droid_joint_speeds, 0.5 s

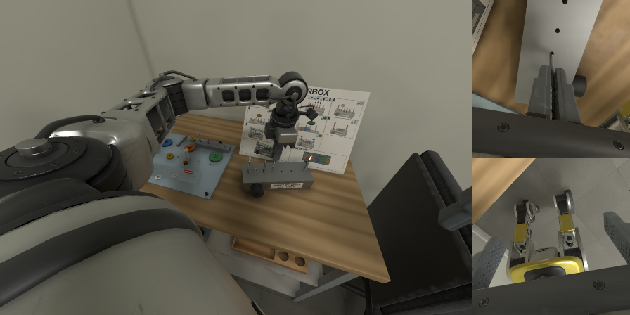R joints 110 34 -71 118 -60 107 -88, 300 -100 324, 0 0 -100, 0 -100 0, 110. L joints 81 51 -79 101 -95 95 8, 453 234 129, 0 0 -100, -67 -75 0, 4. Torso joints 440. Base. Head 45 43. Camera 99 59 468, 52 52 -68, 71 -71 0

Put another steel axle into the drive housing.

[0.00, 0.00, 0.00, 0.00, 0.00, 0.00, 0.00, 0.00, -0.06, 0.00, -0.03, -0.01, -0.05, -0.07, -0.01, 1.00, 0.000, 0.000, 0.000, 0.000, 0.00, 0.00]
